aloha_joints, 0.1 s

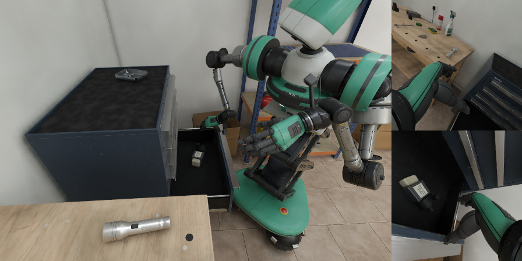R joints -21 79 -43 126 -3 -88 118, 145 -436 595, -35 -31 -88, 65 -76 1, 96, tips 15 -12 123, 21 106 124, 4 106 125, -12 107 122, -28 103 103. L joints 29 22 -12 141 37 -80 75, 472 45 1011, 18 -83 -53, -98 -21 -2, 96, tips 15 12 123, 21 -106 124, 4 -106 125, -13 -107 122, -28 -104 102. Torso joints 182. Camera 898 284 1373, -52 -61 -60, -75 66 -2
[0.506, 0.383, -0.210, 2.458, 0.642, -1.404, 1.301, 1.00, 0.015, 0.012, 0.123, 0.021, -0.106, 0.124, 0.004, -0.106, 0.125, -0.013, -0.107, 0.122, -0.028, -0.104, 0.102, -0.370, 1.381, -0.749, 2.192, -0.045, -1.540, 2.053, 1.00, 0.015, -0.012, 0.123, 0.021, 0.106, 0.124, 0.004, 0.106, 0.125, -0.012, 0.107, 0.122, -0.028, 0.103, 0.103, 0.182]

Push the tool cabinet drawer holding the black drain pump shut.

[0.507, 0.383, -0.210, 2.459, 0.641, -1.405, 1.302, 1.00, 0.015, 0.012, 0.123, 0.021, -0.106, 0.124, 0.004, -0.106, 0.125, -0.013, -0.107, 0.122, -0.028, -0.104, 0.102, -0.480, 1.422, -0.828, 2.280, -0.173, -1.563, 2.164, 1.00, 0.015, -0.012, 0.123, 0.021, 0.106, 0.124, 0.004, 0.106, 0.125, -0.012, 0.107, 0.122, -0.028, 0.105, 0.102, 0.182]
